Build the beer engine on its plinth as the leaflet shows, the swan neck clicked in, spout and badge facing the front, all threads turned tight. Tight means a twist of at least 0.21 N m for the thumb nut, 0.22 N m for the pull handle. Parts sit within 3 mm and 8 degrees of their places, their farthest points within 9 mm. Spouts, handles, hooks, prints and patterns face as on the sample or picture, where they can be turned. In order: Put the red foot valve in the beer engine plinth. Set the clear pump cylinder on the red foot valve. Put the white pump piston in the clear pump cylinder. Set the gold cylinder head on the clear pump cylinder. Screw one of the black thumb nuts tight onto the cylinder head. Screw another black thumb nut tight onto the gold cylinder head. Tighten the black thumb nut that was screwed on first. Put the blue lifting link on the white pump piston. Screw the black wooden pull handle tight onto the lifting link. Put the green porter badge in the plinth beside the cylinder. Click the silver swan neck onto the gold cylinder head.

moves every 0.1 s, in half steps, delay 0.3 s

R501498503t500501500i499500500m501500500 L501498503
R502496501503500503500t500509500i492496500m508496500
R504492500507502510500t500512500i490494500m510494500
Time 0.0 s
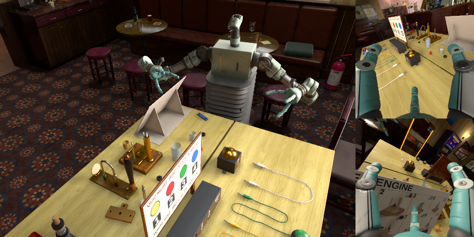C536 R475697614564517425425495434142t500418647i571541647m429541647e457735706 L627705554412518455452466581142t500582647i571459647m429459647e706741626

R508484497514504522500t500511500i491494500m509494500
R511478494524506535500t500508499i491495499m509495499
R512472492530506545500t500506500i491495500m509495500
R513472491533508548500t500505500i491495500m509495500
R513472491534508551500t500506500i490494500m510494500
R513472491534508551500t500507500i496498500m504498500
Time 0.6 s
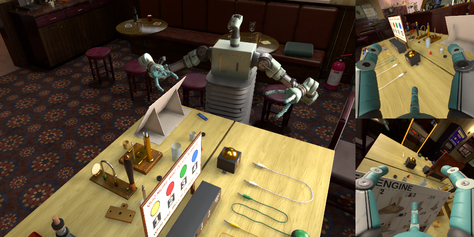C536 R476696614561528426424492435119t500432647i558534647m442534647e454729706 L627705554412518455452466581142t500582647i571459647m429459647e706741626

R513470491534508551500t500508500i496498500m504498500
R514470489534508551500t500503500i499499500m501499500
R517470488534508551500t500510500i481489498m519489498
R517470488534508551500t500501500i499499500m501499500
R517470488534506551500i500500499m500500499
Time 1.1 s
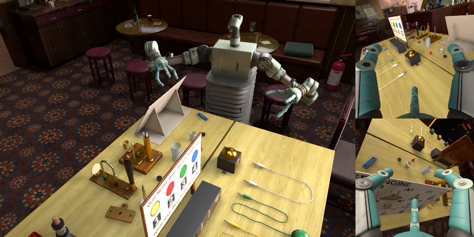C536 R478692611543562434426482435096t500442647i548528647m452528647e449706699 L627705554413518455452466581142t500582647i571459647m429459647e706741626

R517470488536506551500t500499500i508504500m492504500
R517472488536506551500
R517472488534508551500e545368450
R515476491529506546500e544378465
R510480493525506538500e543394478
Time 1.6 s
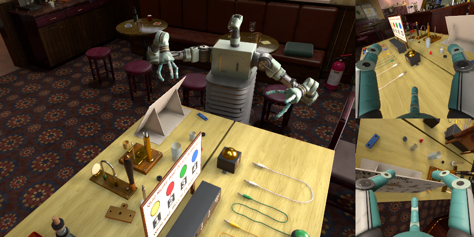C536 R480688609515586451431473433086t500446647i543525646m457525646e451684686 L627705554413518455452466581142t500582647i571459647m429459647e706741626

R505486498516504527500e533426486
Re519460491
hold
hold
R498498504
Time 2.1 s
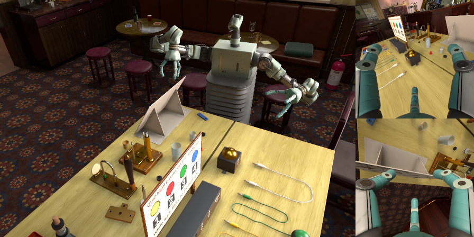C536 R482684607486594469437468430089t500447647i545526646m455526646e459662679 L628705554412518455452466581142t500582647i571459647m429459647e706741626

hold
hold
hold
hold
R500496504
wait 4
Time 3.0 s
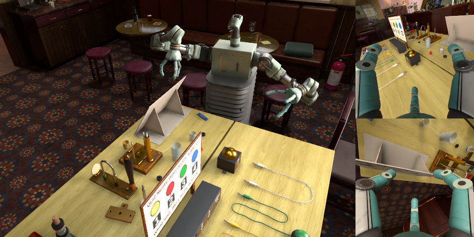C536 R482684607484594470437467429089t500447647i545526646m455526646e460660679 L628705554412518455452466581142t500582647i571459647m429459647e706741626

R498492504 L499490502
R498478504e501484498 L499478502e499480497
R498460504e502464496 L499458502e500462496
R501442503e502448496 L501442503e500446496
R500436504e503440497 L500434504e500438496
R500440504e502442496 L500438504e499440497
R498452504e497452497 L498450504e497450501
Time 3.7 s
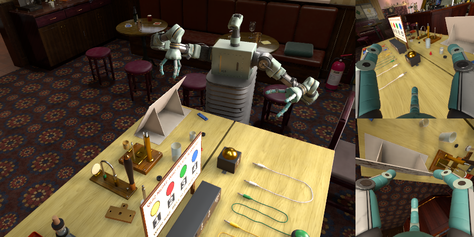C536 R482681607484594471437467429089t500447647i545526646m455526646e460658679 L628702554412518455452466581142t500582647i571459647m429459647e706739625

R499470502
L499486502
hold
hold
hold
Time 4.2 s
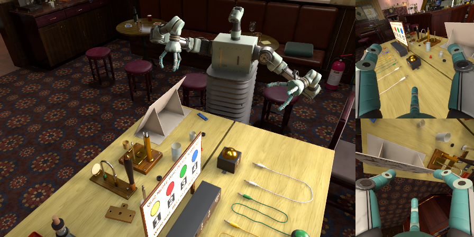C536 R482671607484594470437467429089t500447647i545526646m455526646e460647679 L628692554412518455452466581142t500582647i571459647m429459647e706728625

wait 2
B500500501
B499497507
B498492519
B497487533
B497482545
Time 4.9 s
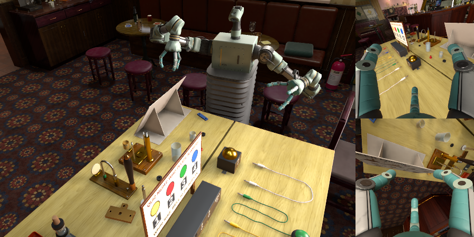C536 R482670607484594470437467429089t500447647i545526646m455526646e460647679 L628692554412518455452466581142t500582647i571459647m429459647e706728626

B496478556
B496475565
B495472572
B495470576
B495469579
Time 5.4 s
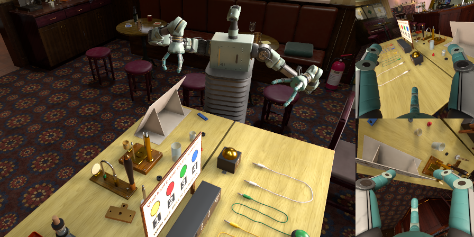C536 R489670598488594469447467422089t500447647i545526646m455526646e457647666 L640692564419518444442466574142t500582647i571459647m429459647e708728645

B495469579
B495470576
B495472571
B496474565
B496478556
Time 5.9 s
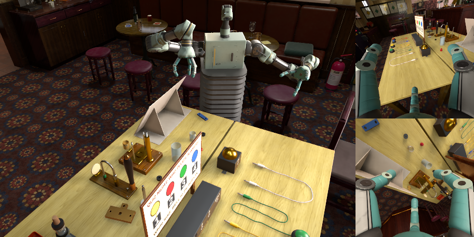C536 R506670581497594466470467410089t500447647i545526646m455526646e457647638 L661692589437518424424466555142t500582647i571459647m429459647e704728686

B497482545
B498487533
B499492520
hold
hold
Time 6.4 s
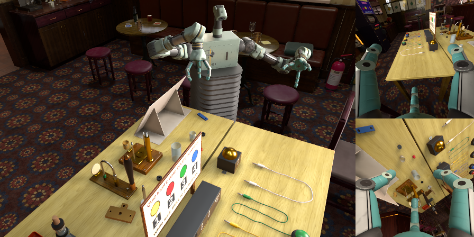C536 R522671571504594467491467406089t500447647i545526646m455526646e462647616 L671692613456518412413466537142t500582647i571459647m429459647e693728717

hold
hold
hold
hold
hold
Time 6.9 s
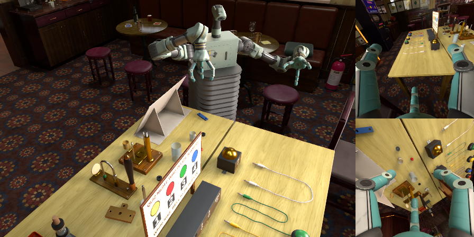C536 R526670570505594467494467406089t500447647i545526646m455526646e464647612 L673692617459518411412466534142t500582647i571459647m429459647e690728722

hold
R497510497t500501500i498499500m502499500
R498528490t500510500i491495500m509495500e495512498
R495562478t500512500i489494500m511494500e491532491
R494592464499498502500t500512500i489494500m511494500
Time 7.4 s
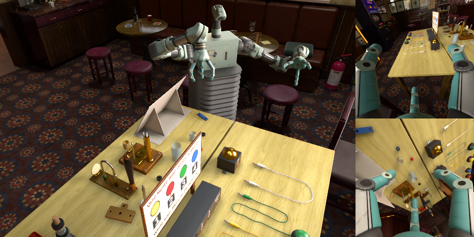C536 R525670570505594467494467406089t500447647i545526646m455526646e464647612 L673692617459518411412466534142t500582647i571459647m429459647e690728722

R493622453t500512500i490494500m510494500
R494640445t500512500i490494500m510494500
R493652442497498501500t500512500i490494500m510494500
R492654441t500506498i493496498m507496498
R492656441499498502500t500521491i475486488m525486488
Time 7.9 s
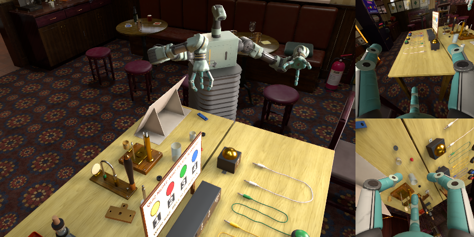C536 R525683565505594466495467406060t500462647i533519646m467519646e462653610 L673692617459518411412466534142t500582647i571459647m429459647e690728722

R493654442503498503500t500503499i497498499m503498499e514596478
R494654440512500508500t500513495i484491493m516491493
R495654438523500513500t500491505i510506506m490506506
R496654437533500519500
R495650438540500523500
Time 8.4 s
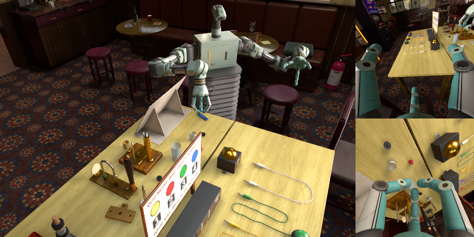C536 R524716552504594467497467406018t500481643i514508642m486508642e461671606 L673692617459518411412466534142t500582647i571459647m429459647e690728722

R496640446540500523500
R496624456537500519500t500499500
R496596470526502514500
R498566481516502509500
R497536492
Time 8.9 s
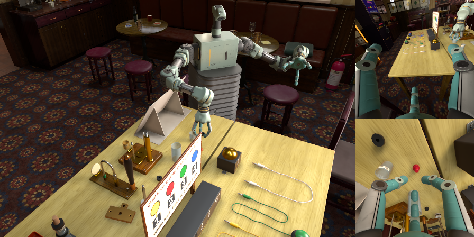C536 R523746540491599491499490400035t500474647i522513647m478513647e477683598 L673692617459518411412466534142t500582647i571459647m429459647e690728722

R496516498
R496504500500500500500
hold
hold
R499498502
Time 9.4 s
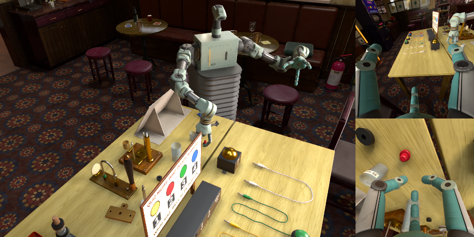C536 R522758537486599500499500400035t500474647i522513647m478513647e492689595 L673692617459518411412466534142t500582647i571459647m429459647e690728722

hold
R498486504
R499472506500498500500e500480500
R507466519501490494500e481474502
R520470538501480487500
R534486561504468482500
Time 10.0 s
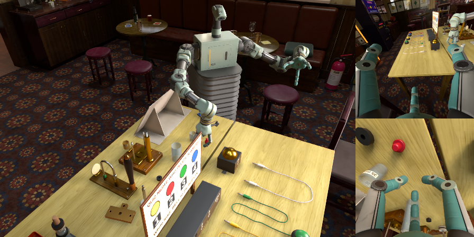C536 R523758537486599500499500400035t500474647i522513647m478513647e492689595 L673692617459518411412466534142t500582647i571459647m429459647e690728722

R542502576504460477500
R539516568502464481500
R528528550500474485500
R514524526
R505516513
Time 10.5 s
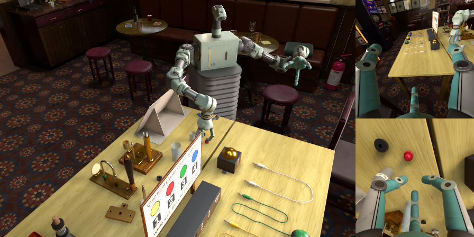C536 R527754544493600500513501401036t500474647i522513647m478513647e484686597 L673692617459518411412466534142t500582647i571459647m429459647e690728722

hold
hold
R497498503500498500500
R497498501
hold
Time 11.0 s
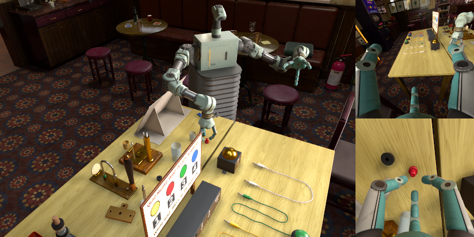C536 R531758550500600500524500403036t500474647i522513647m478513647e480689598 L673692617459518411412466534142t500582647i571459647m429459647e690728722

hold
R499486502
R498476504
R501468507
R501470512
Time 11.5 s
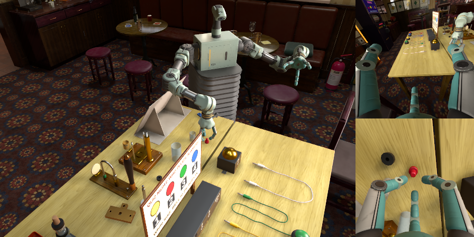C536 R531758550500600500525500403036t500474647i522513647m478513647e480689598 L673692617459518411412466534142t500582647i571459647m429459647e690728722

R508486517
R510504522
R509520519
R505528513
hold
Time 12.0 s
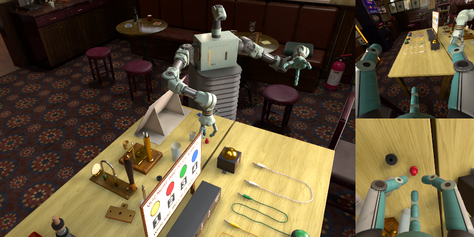C536 R532754552500600500525500403036t500474647i522513647m478513647e479686598 L673692617459518411412466534142t500582647i571459647m429459647e690728722

R498512504501502498500
hold
hold
R497498501500500500500
hold
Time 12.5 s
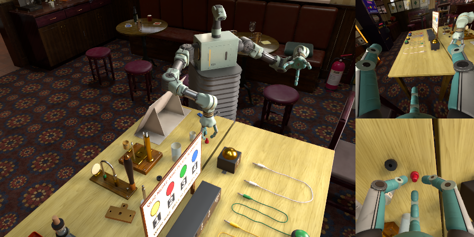C536 R533758553500600500525500403036t500474647i522513647m478513647e479689598 L673692617459518411412466534142t500582647i571459647m429459647e690728722

R499500502t500505500i496498500m504498500
R499510502
R499524502t500505500i495497500m505497500
R497536501t500505500i495497500m505497500
R497538501t500505500i495497500m505497500
R497528501t500505500i495497500m505497500
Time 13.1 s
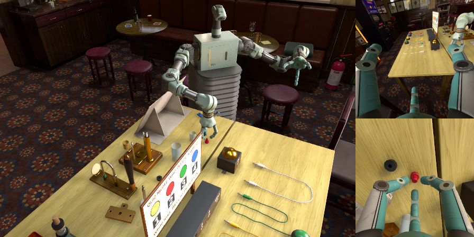C536 R533759553500600500525500403028t500478647i519511647m481511647e479689598 L673692617459518411412466534142t500582647i571459647m429459647e690728722

Rt500505500i495497500m505497500
R499504502t500505500i495497500m505497500
Rt500505500i495497500m505497500
Rt500502499i497498499m503499499
Rt500505497i493496496m507496496
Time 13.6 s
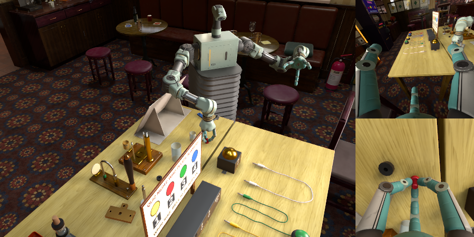C536 R533765553500600500525500403013t500486647i512507647m488507647e480693598 L673692617459518411412466534142t500582647i571459647m429459647e690728722

Rt500506496i492495494m508495494
Ri493496495m507496495
Rm507496496
hold
R499494502i492495496m508495496 L497496503501500498500
R499484502t500507497i491494495m509494495 L493494501507498494500
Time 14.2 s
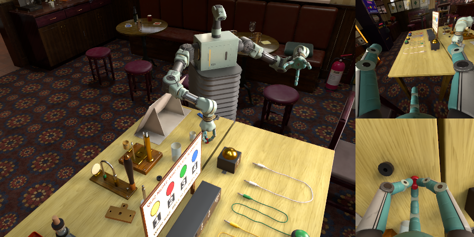C536 R533765553500600500525500403010t500487647i511506647m489506647e480693598 L673692617459518411412466534142t500582647i571459647m429459647e690728722

R500468504497500501500m510494495 L489490500514498489500
R507440514490500498500 L481482498527496479500
R515418524483500494500 L475478497537496473500
R520414533477500492500e465470508 L477478498537496471500
R520422533477500492500 L480482500531496475500
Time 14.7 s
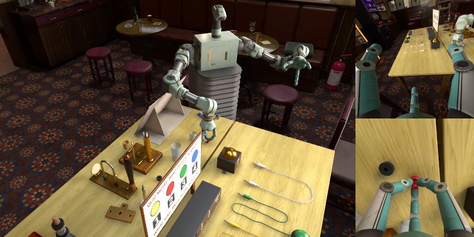C536 R533764553500600500525500403009t500487646i511506646m489506646e480692598 L672691617460522411411467532142t500582647i571459647m429459647e692725722

R519432531479500493500 L486486502524496480500
R518438528481500494500 L487488500521496483500e520402496
R519438526481500494500 L488488501521496483500e515424482
R520438529481500494500 L488488501521496483500e510448463
R522436530483500494500 L488488501521498483500e507472446
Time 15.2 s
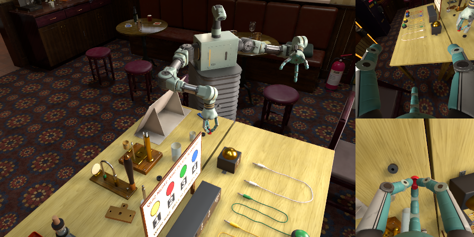C536 R537749558504599487525486404009t500487646i511506646m489506646e473686600 L669689616467547418406477524142t500582647i571459647m429459647e701700722

R523434532485500495500 L487488500523498484500e504490427
R523434532485500493500 L486486498524498482500e502498413
R527420537487498494500 L482484496528496477500e497494386
R536398547490498493500 L476480494535496472500e491474366
R543376555494498493500 L470476493542496466500e484446356
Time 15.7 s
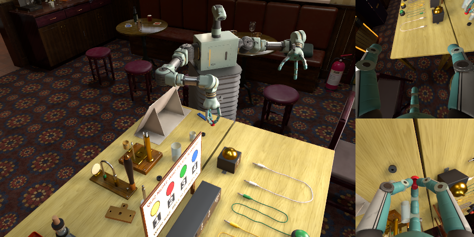C536 R542737563507596475524473407009t500487646i511506646m489506647e471681601 L667688616475561425403484519142t500582647i571459647m429459647e703689716

R549362562 L468472494548496462500
R550358564502500495500 L465470495550494461500
R552356565502500495500 L465470495551494460500e462370399
R550360564504498495500 L469472497547494464500e460370425
R547366561504498495500 L477476498538494469500e461382450
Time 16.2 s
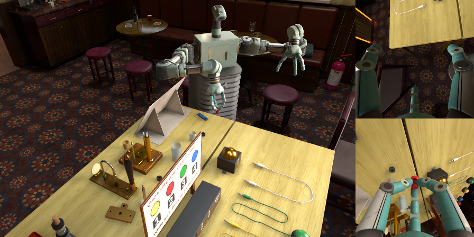C536 R549718571512594468523466409009t500487646i511506646m489506646e473670601 L664686615490580442401499515142t500582647i571459647m429459647e701683692

R538388552 L484482501525496478500
R530414540502500496500 L492490503515498487500
R519446526
R509470513
hold
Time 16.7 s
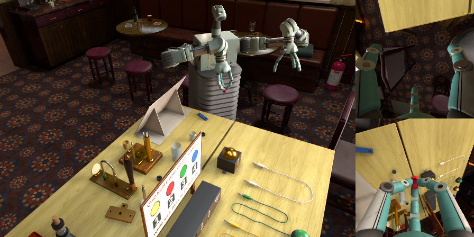C536 R558693582515594470523468408009t500487646i511506646m489506646e483653602 L659682614510594466402516514142t500582647i571459647m429459647e694661678

L497496501
hold
hold
hold
hold
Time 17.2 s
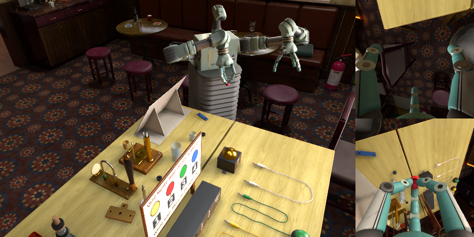C536 R562685586516594471522468408009t500487646i511506646m489506646e485648603 L659682615514594470403519514142t500582647i571459647m429459647e693658677

hold
L497496503
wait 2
L497496503 B499499501
B495496503
B490492507
B484487511
R492494507 B478483515
B472478518
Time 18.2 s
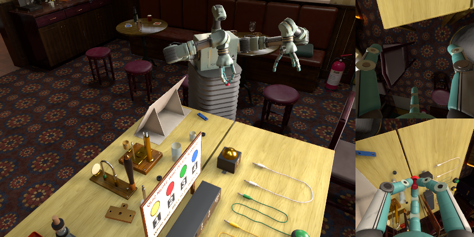C536 R562685586516594471523468408009t500487646i511506646m489506646e485648603 L658682616514595471403519514142t500582647i571459647m429459647e693658678

B468474521
B464470524
B459467527
B455464530
B452461533
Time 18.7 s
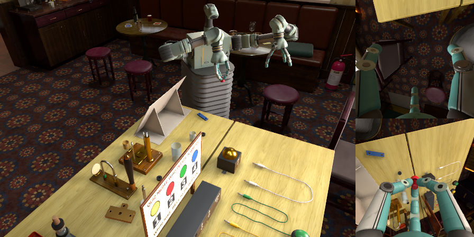C536 R556684596517594472528468409009t500487646i511506646m489506646e478648608 L651681631516594471402519509142t500582647i571459647m429459647e682658695

B450458535
B447456536
B445454537
B443453539
B443452540
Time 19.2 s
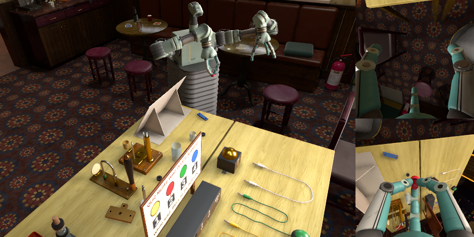C536 R542684616521594474539468414009t500487646i511506646m489506646e465648617 L632681662519594473402519496142t500582647i571459647m429459647e657658726

B442452540
B442452539
B443452538
Rt500508496m509494495 B445453538
B446455537
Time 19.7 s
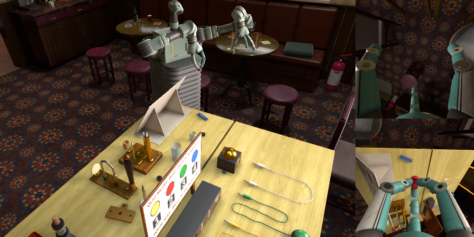C536 R523684637524594477551468420009t500487646i511506646m489506646e447648627 L605681695523594476403519482142t500582647i571459647m429459647e622658762

B448457535
B451460533
B455463531
B458466529
B462469526
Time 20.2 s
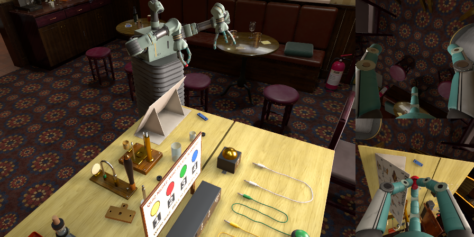C536 R502685653527594481561468428009t500487646i511506646m489506646e428648633 L575681722526594480407519470142t500582647i571459647m429459647e583658791

L498498499 B466472523
B471476519
B476481516
B482486512
B487490509
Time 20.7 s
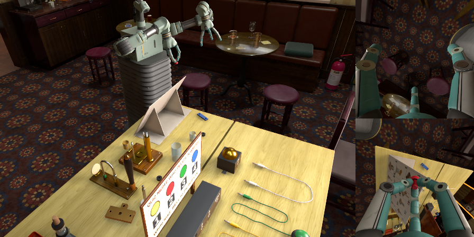C536 R486684663529594483568468434009t500487646i511506646m489506646e413648637 L552681739528594482410519461142t500582647i571459647m429459647e552658809

B493494505
B498497502
B502495501
B504489502
B505482503
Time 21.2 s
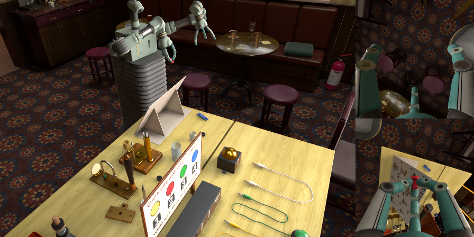C536 R480684666529594485570468436009t500487646i511506646m489506646e407648637 L544681744528594483411519458142t500582647i571459647m429459647e538658815

B507475504
B508469505
B510463506
B512457507
B514452509
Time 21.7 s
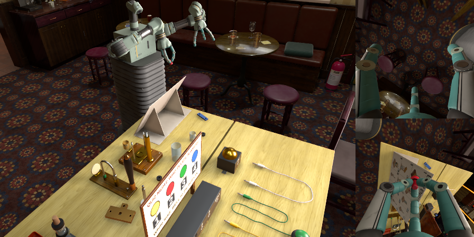C536 R478684659529594485571468437009t500487646i511506646m489506646e405648631 L541681738528594483412519457142t500582647i571459647m429459647e535658809

B515447510
B516443510
B517439510
B519436511
B520433512
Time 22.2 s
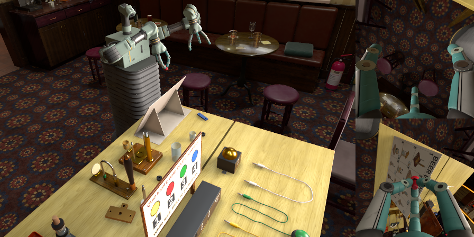C536 R470685639530594486572468439009t500487646i511506646m489506646e399648609 L531681719529594484413519454142t500582647i571459647m429459647e523658792

Ri492494496m509493494 B520430512
B520429512
B521428512
Rt500506497i495496497m506495496 B521427513
B521427513
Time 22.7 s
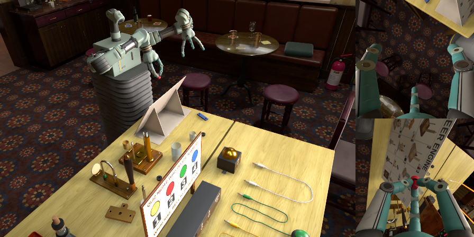C536 R460685608530594487575468442009t500487646i511506646m489506646e390648577 L517681691529594486415519451142t500582647i571459647m429459647e507658764

B520428513
B520429512
B520431512
B519434511
B518437511
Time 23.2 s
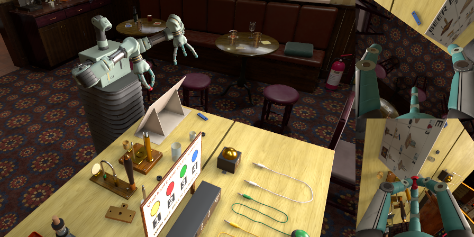C536 R450685575531594488578468446010t500487646i511506647m489506646e382648541 L503681660530594487418519447142t500582647i571459647m429459647e490658733

B517440511
B516444510
B515449509
B513454508
B511459507
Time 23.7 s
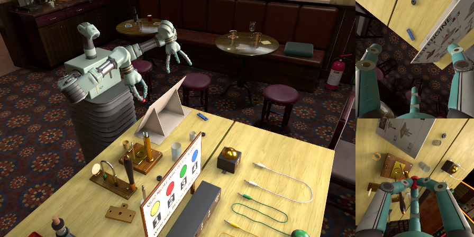C536 R443685545532594490580468449010t500487646i511506647m489506646e376648507 L493681633531594488420519443142t500582647i571459647m429459647e476658705

B510465506
B508471505
B506477504
B504484503
B503491502
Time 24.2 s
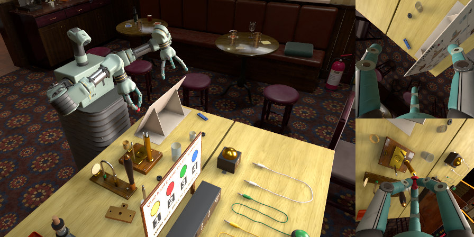C536 R439685525532594491581468451010t500487646i511506647m489506646e373648485 L486681614531594489421519441142t500582647i571459647m429459647e467658685

hold
Ri494496497m506496497
hold
hold
hold
